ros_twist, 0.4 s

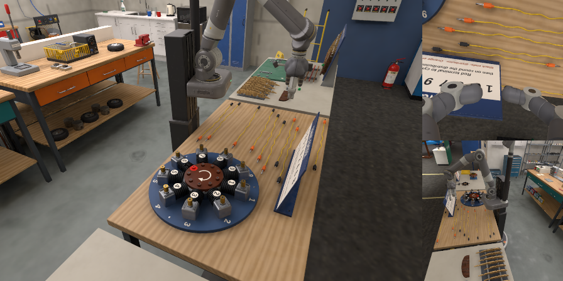R 499 -161 1171, 0 0 -100, 9 100 0, 24, tips 0 -25 158, 30 124 157, 0 22 160, -30 124 157. Base. Camera 410 -1305 1644, -21 80 -56, 97 25 0

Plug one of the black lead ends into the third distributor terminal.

twist: {linear: {x: 0.055, y: 0.164, z: -0.125}, angular: {x: 0.03, y: -0.01, z: -1.13}}
gripper: {position: 0.024}
thumb: {thumb_x: 0.000, thumb_y: 0.000, thumb_z: 0.000}
index: {index_x: 0.000, index_y: 0.000, index_z: 0.000}
middle: {middle_x: 0.000, middle_y: 0.000, middle_z: 0.000}
ring: {ring_x: 0.000, ring_y: 0.000, ring_z: 0.000}
cmd_vel: {linear: {x: 0.000, y: 0.000}, angular: {z: 0.000}}
